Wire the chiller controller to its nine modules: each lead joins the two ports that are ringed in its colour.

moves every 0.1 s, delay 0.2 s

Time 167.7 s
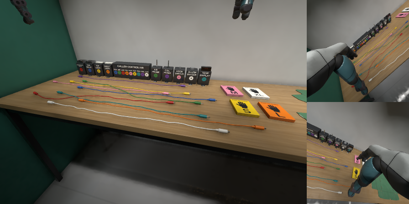C530 R559491347499600500544500590119t521486652i530630654m506630655e624491254 L382494366500600500455500410119t521514652i530370654m506370654e336516268 E527531

hold
R500498500 L500499500
R500495499e499502504 L500496499e500498501
R499491499e498502507 L499491499e499495502
R499487499e497499507 L499486499e499490502
R499483499e496493505 L499483499e499485501
R500480499e496490504 L500480499e499482500
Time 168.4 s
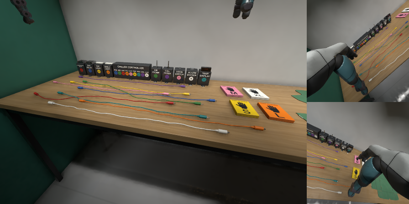C530 R559491347499600501544500590119t521486652i530630654m506630655e623494257 L382494366500600500455500410119t521514652i530370654m506370654e336516269 E527531

R500476499e495486503 L500476499e499477499
R500473499e493484503 L500473500501500500500e499473498
R500473500e493483502 L500473500e499473498
R500475500e494483501 L500475500e499474498
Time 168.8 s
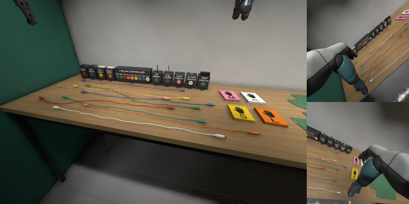C530 R561491350499600501544500590119t521486652i530630654m506630655e622497261 L384494369500600500455500411119t521514652i530370654m506370654e337516272 E527531

R500478500e496484500 L500478500e499477498
R500480500e496484500 L500479500e499477498
R500480500e497484500 L500480500e499479498
R500479500501500500500e496484500 L500480500e499478498
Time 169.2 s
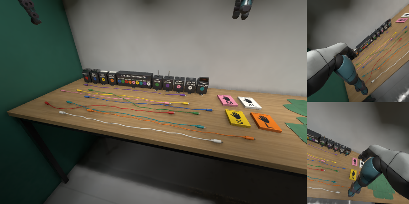C530 R562491352499600501544500590119t521486652i530630654m506630655e621501265 L385494371500600500455500411119t521514652i530370654m506370654e338515274 E527531

R500480500e496484500 L500480500e499478498
R500481500e496484500 L500480500e499478498
R500481500e496483500 L500480501e499479498
R500480500e496483500 L500480501e499479498
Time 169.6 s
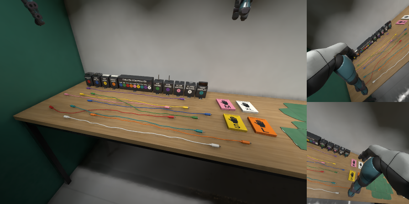C530 R563491355499600501544499590119t521486652i530630654m506630655e621503267 L386495374500600500455500411119t521514652i530370654m506370654e339515275 E527531

R500479501e495482501 L500478500e500476498
R500480501e496483501 L500480500e499478498
R500479500e496482501 L500479500e499477498
R500478500e496481500 L500478500e499476498
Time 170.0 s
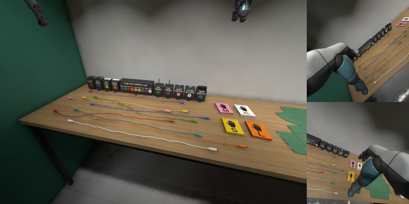C530 R564492357499600501544499590119t521486652i530630654m506630655e620505269 L387495376500600500455500410119t521514652i530370654m506370654e340514276 E527531

R500476500e495480501 L500475500e500473497
R500477500e496481501 L500477500e500476498
R500477500e496481501 L501477500e500476498
R500477500e496480500 L501477501e500476498
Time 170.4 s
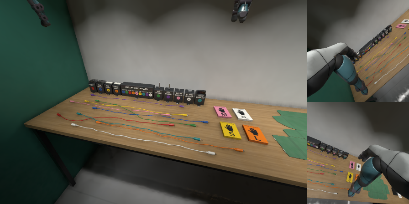C530 R565492359499600501544499590119t521486652i530630654m506630655e620508272 L388495378500600500455500411119t521514652i530370654m506370654e341514278 E527531

R500479500e496481500 L500478500e500476498
R500479500e495482501 L500479500e500477497
R500481500e496484501 L500481500e499480498
R500478500e496482501 L500479500e499478498
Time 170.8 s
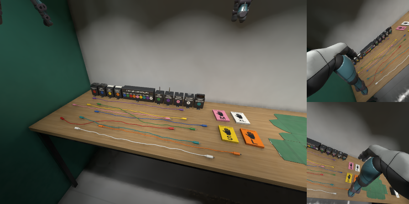C530 R566492361499600501544499590119t521486652i530630654m506630655e619509273 L389495380500600500455500411119t521514652i530370654m506370654e342513279 E527531

R500476500e495480500 L500477500e499476498
R500475499e495479500 L500475499e500474497
R500480499e496482500 L499478499e499476497
R501478500e495481500 L500478500e499475497
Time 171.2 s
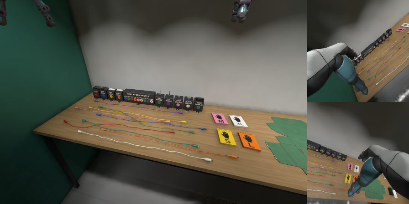C530 R567492363499600501544499590119t521486652i530630654m506630655e618511276 L390496382500600500455500411119t521514652i530370654m506370654e343513280 E527531

R500478500e495481500 L500478501e499475497
R500479500e494482500 L500479501e499476497
R500481501e494484500 L500481500e498477497
R500484501e495485499 L500483500e497478497
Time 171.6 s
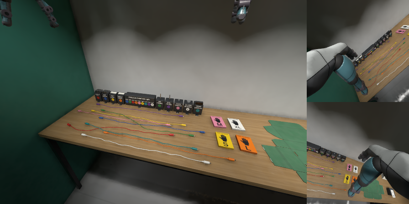C530 R569493366499600501544499590119t521486652i530630654m506630655e618513278 L392497385500600500455500411119t521514652i530370654m506370654e344511281 E527531

R500488501e496487498 L500486501e497482498
R501494501499500500500e496495500 L501492502e498488500
R501498502e495501503 L501497502499500500500e500494501
R501501502e496504504 L501500502e501498501
